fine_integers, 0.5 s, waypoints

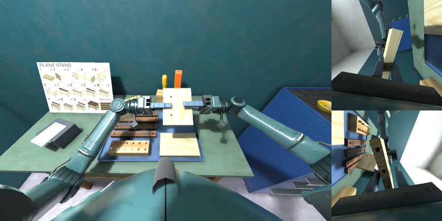R 453 -83 202, 0 100 0, -49 0 87, 40. L 452 -14 199, 0 -100 1, 49 -1 -87, 18. Base. Head 0 45. Camera 111 0 519, 71 0 -71, 0 -100 0
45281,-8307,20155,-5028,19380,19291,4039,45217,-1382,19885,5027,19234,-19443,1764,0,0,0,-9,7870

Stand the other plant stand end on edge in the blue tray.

45290,-8304,20153,-5119,19388,19344,39,45210,-1374,19928,5022,19203,-19464,41,-2,1,0,-4,7869
